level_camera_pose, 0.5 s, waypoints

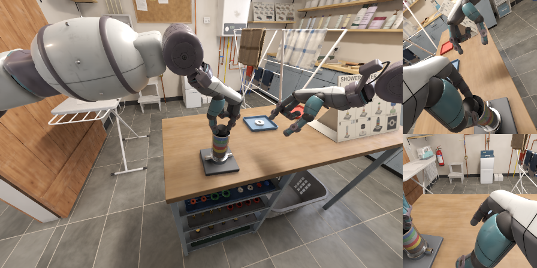R 272 252 395, -57 82 -5, -9 0 100, 49, tips 22 10 153, 22 105 155, 8 54 93. L 70 255 372, -1 100 -1, -89 -1 -46, 16, tips 20 -32 153, 23 -82 155, 8 -55 84. Base. Camera 1285, 0 60 80, 100 0 0
R568563349443582495491500600049t500500500i500500500m500500500 L518564343499600499411499454016t500500500i500500500m500500500 B500500500

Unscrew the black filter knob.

Rt500500499 L517564343499600500452499412000t504479494i503520494m500500497
